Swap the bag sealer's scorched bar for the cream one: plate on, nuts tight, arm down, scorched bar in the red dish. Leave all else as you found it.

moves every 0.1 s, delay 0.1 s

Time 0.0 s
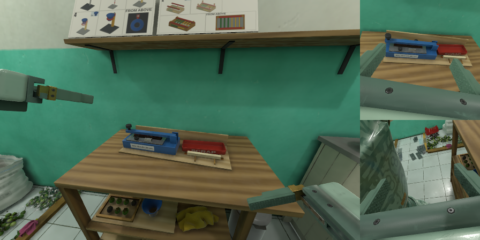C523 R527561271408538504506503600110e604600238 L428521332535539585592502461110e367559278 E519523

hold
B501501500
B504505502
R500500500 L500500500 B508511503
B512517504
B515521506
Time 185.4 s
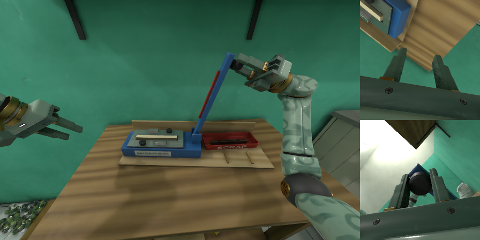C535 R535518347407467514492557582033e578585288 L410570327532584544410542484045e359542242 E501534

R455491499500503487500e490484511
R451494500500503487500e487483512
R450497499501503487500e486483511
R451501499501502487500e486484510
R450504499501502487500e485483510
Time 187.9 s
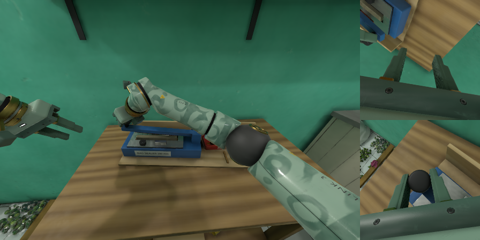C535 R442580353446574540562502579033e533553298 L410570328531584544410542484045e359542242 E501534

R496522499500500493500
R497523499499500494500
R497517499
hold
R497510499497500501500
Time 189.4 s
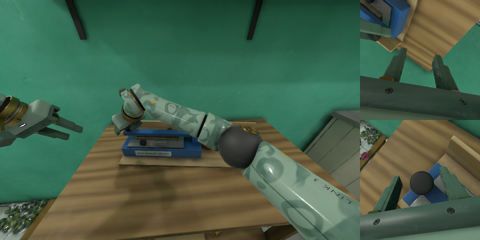C535 R441584353451578539561499579065e530553297 L410570327532584544411542484045e359542242 E501534

R506489495
R512478490
R520470483
R525469477
R528472470
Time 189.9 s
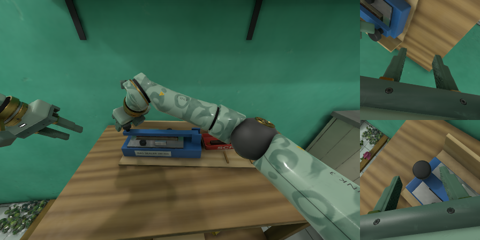C535 R449573346450577539561499579065e541548300 L410570328532584544411542484045e359542242 E501534

R530477464
R532479461
R532479461e533491502
R528483466
R521488474
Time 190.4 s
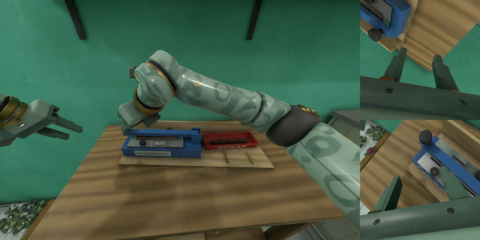C535 R463562328450577539561499579065e557543301 L410569327532584544411542484045e359542242 E501534

R512492485
hold
hold
hold
R500500499
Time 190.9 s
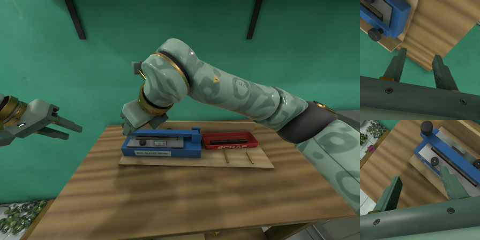C535 R467559322450578539561500579065e562541301 L410569327532584544411542484045e359542242 E501534

hold
hold
hold
hold
hold
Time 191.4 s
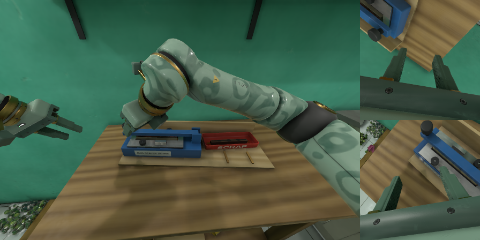C535 R467559322450578539561500579065e562541301 L410569327532584544411542484045e359542242 E501534

hold
hold
hold
hold
hold
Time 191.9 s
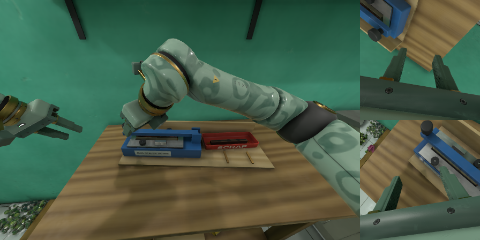C535 R467559322450578539561500579065e562541301 L410569327532584544410542484045e359542242 E501534

done
